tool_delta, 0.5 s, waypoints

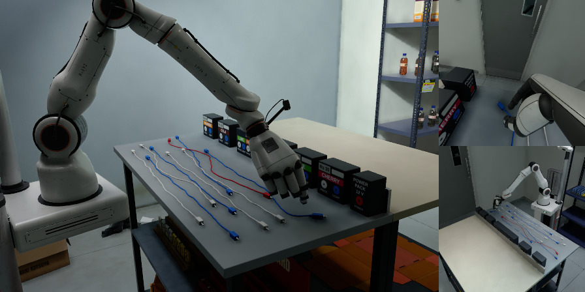R 200 429 974, 37 92 13, 22 5 -97, 6, tips 21 47 176, 23 87 178, 8 61 105, -14 57 94, -30 55 85. Base. Camera 492, -1 28 96, 100 4 0

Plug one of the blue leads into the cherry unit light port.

R510506507479502551501t500500500i501500500m499500500r500500499l500501499 B500500500
